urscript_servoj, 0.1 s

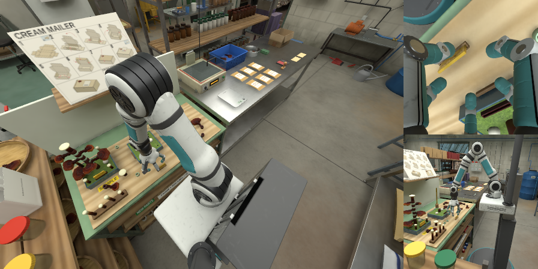R joints -11 25 132 3 23 17, 431 76 82, 0 2 -100, 99 -15 0, 74, tips 0 -45 146, 42 -14 146, 26 36 147, -26 36 147, -43 -14 147. Torso joints 720. Base. Camera -10 133 856, 39 -44 -81, -74 -67 0
servoj([-0.1866, 0.4326, 2.3085, 0.0499, 0.3971, 0.2917])
rq_move(136)
set_thumb([0.000, -0.045, 0.146])
set_index([0.042, -0.014, 0.146])
set_middle([0.026, 0.036, 0.147])
set_ring([-0.026, 0.036, 0.147])
set_little([-0.043, -0.014, 0.147])
set_torso([0.720])
set_base([0.000, 0.000, 0.0000])

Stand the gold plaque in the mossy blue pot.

servoj([-0.1528, 0.4278, 2.3437, 0.0185, 0.3713, 0.2343])
set_base([0.000, 0.000, -0.0002])
